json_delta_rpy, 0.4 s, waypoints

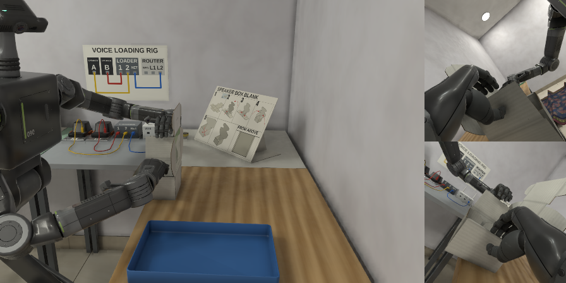R 434 38 81, -3 72 -70, -3 69 72, 22, tips 15 29 124, 20 66 125, 3 66 125, -13 66 122, -27 68 109. L 413 208 163, 7 -82 -57, -5 56 -82, 40, tips 14 -19 124, 21 -74 125, 4 -74 125, -12 -75 122, -27 -77 109. Base. Camera 769 -998 555, -13 94 -31, 99 14 0

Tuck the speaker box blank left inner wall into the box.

{"right": {"position": {"x": -0.1, "y": 0.4, "z": -10.9}, "rotation": {"roll": -1.3, "pitch": 0.5, "yaw": 0.0}, "grip": 0.07, "thumb": {"thumb_x": 0.1, "thumb_y": -0.1, "thumb_z": 0.0}, "index": {"index_x": -0.2, "index_y": -5.8, "index_z": -1.2}, "middle": {"middle_x": 1.0, "middle_y": -6.8, "middle_z": -1.9}, "ring": {"ring_x": 0.0, "ring_y": 0.1, "ring_z": 0.1}, "little": {"little_x": -0.1, "little_y": -0.3, "little_z": 0.0}}, "left": {"position": {"x": 3.1, "y": -33.3, "z": 4.2}, "rotation": {"roll": -3.8, "pitch": -0.3, "yaw": -1.3}, "grip": 0.41, "thumb": {"thumb_x": 0.1, "thumb_y": -0.8, "thumb_z": -0.1}, "index": {"index_x": 0.0, "index_y": -0.4, "index_z": -0.2}, "middle": {"middle_x": 0.0, "middle_y": 0.7, "middle_z": 0.2}, "ring": {"ring_x": 0.0, "ring_y": 0.8, "ring_z": 0.0}, "little": {"little_x": -0.1, "little_y": -0.1, "little_z": 0.0}}}
